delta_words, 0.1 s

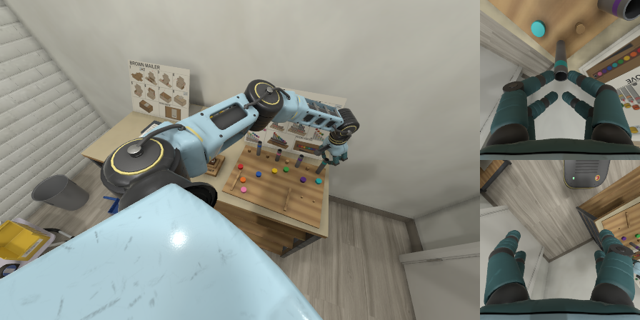R 407 254 -92, 0 100 0, -61 0 79, 112, tips 19 -66 131, 19 66 131, -19 66 131, -19 -66 131. L 388 541 424, 29 95 12, -38 0 92, 16, tips 18 18 130, 19 -15 129, -19 -11 128, -19 11 127. Base. Head 52 53. Camera 660, 0 80 61, 100 0 0

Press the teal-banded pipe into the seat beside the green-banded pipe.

R right 0 L down 2 open 14t500505502i500490503m500489503r500511504 B500500500 E499500
